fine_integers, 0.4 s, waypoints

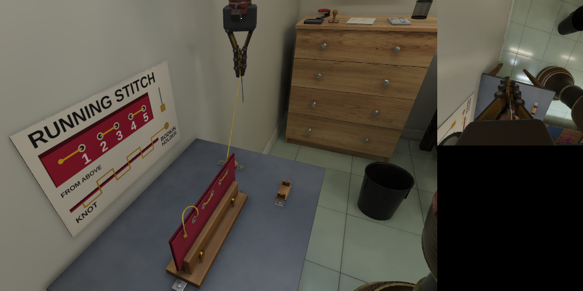R 762 -111 247, 0 0 -100, -92 -38 0, 0. Camera 394 588 506, 46 -68 -57, -85 -53 -6
76248,-11112,24692,-26101,17429,12,0

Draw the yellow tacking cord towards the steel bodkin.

76411,-16866,26422,-25502,18301,85,0
